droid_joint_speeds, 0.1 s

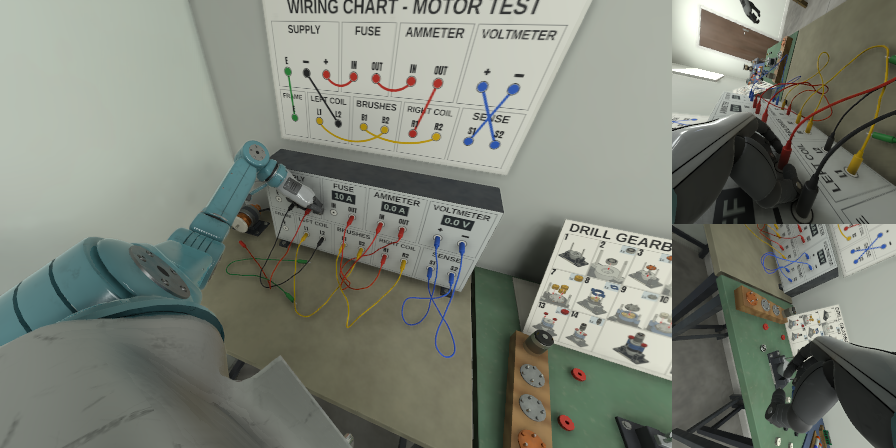R joints -8 30 25 129 52 -83 -52, 375 -371 163, 30 -26 -92, 66 75 0, 11, tips 18 28 106, 17 66 108, 6 43 74. L joints 21 47 23 72 77 -90 -108, 463 540 181, 49 13 -86, -26 97 0, 12, tips 19 -28 106, 17 -66 108, 6 -44 73. Torso joints 407. Base. Head 46 40. Camera 97 61 633, 53 55 -64, 72 -70 0

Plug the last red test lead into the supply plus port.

[0.00, 0.00, 0.00, 0.00, 0.00, 0.00, 0.00, 0.88, 0.000, 0.000, 0.000, 0.000, 0.000, 0.000, 0.000, 0.000, 0.000, -0.09, 0.01, 0.07, 0.14, 0.03, -0.03, 0.08, 0.87, 0.000, 0.000, 0.000, 0.000, 0.000, 0.000, 0.000, 0.000, 0.000, 0.000, 0.000, 0.000, 0.00, 0.00, 0.00]
